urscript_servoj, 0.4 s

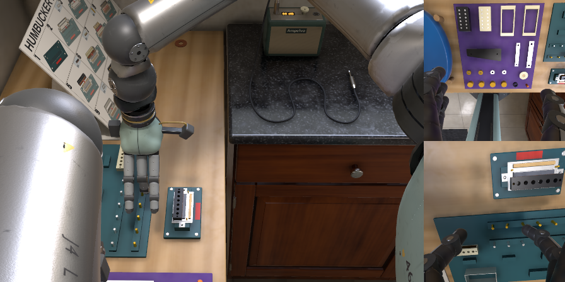R joints 106 61 -123 102 -70 5 35, 495 -386 61, 0 2 -100, -9 100 2, 77, tips 0 -48 145, 23 103 129, 0 46 147, -23 102 129. L joints 130 4 -116 97 -62 37 -86, 485 -28 256, 0 0 -100, 0 -100 0, 126, tips 0 76 145, 23 -74 147, 0 -74 147, -23 -74 147. Torso joints 719. Base. Camera 311 150 769, 7 -66 -75, -100 -10 0
servoj([1.8525, 1.0585, -2.1383, 1.7823, -1.2155, 0.0789, 0.6062]) # right
rq_move(100) # right
set_thumb([0.000, -0.048, 0.145]) # right
set_index([0.023, 0.103, 0.129]) # right
set_middle([0.000, 0.046, 0.147]) # right
set_ring([-0.023, 0.102, 0.129]) # right
servoj([2.2684, 0.0644, -2.0268, 1.7008, -1.0770, 0.6378, -1.5060]) # left
rq_move(0) # left
set_thumb([0.000, 0.076, 0.145]) # left
set_index([0.023, -0.074, 0.147]) # left
set_middle([0.000, -0.074, 0.147]) # left
set_ring([-0.023, -0.074, 0.147]) # left
set_torso([0.719])
set_base([0.000, 0.000, 0.0000])

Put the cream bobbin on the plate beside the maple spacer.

servoj([1.8080, 0.9481, -2.1676, 1.4346, -1.1816, 0.1968, 0.3987]) # right
rq_move(98) # right
set_thumb([0.000, -0.049, 0.145]) # right
set_index([0.023, 0.102, 0.129]) # right
set_middle([0.000, 0.047, 0.147]) # right
set_ring([-0.023, 0.102, 0.130]) # right
servoj([2.2705, 0.0653, -2.0257, 1.7011, -1.0783, 0.6401, -1.5064]) # left
set_base([0.000, 0.000, 0.0003])
